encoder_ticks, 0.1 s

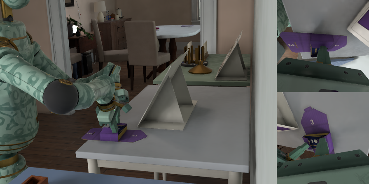R joints 77 52 -89 120 -133 67 79, 450 -131 46, 20 39 -90, -40 -80 -44, 0. L joints 47 9 -45 97 88 -108 -28, 469 -40 47, -1 -53 -85, 88 -40 24, 0. Torso joints 266. Base. Camera 340 -1429 530, 15 95 -26, 98 -17 -5
2927,2640,1041,3418,539,2805,2951,0,2580,2156,1540,3148,3053,823,1726,0,266,0,0,2048

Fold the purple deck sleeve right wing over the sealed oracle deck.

2972,2578,1025,3367,578,2879,2903,15,2580,2155,1540,3147,3052,824,1725,0,266,0,0,2048
